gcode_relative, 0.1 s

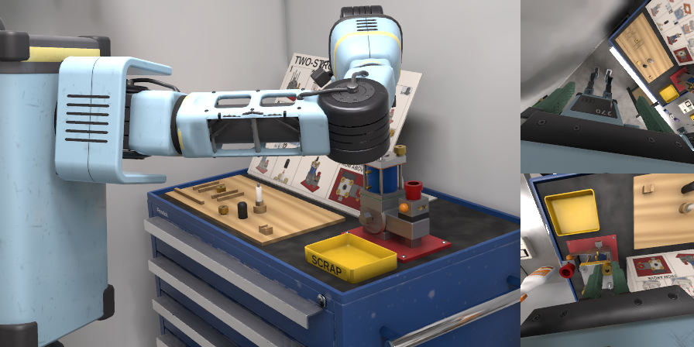R 358 -514 174, 0 0 -100, 48 88 0, 18. L 360 -10 478, 0 0 -100, 0 -100 0, 110. Base. Camera -996 -889 558, 88 37 -29, 37 -93 -6

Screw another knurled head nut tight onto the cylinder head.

T1 G91 G1 X0.0 Y-0.4 Z0.0 A0.0 B0.0 C-4.9 S8.9
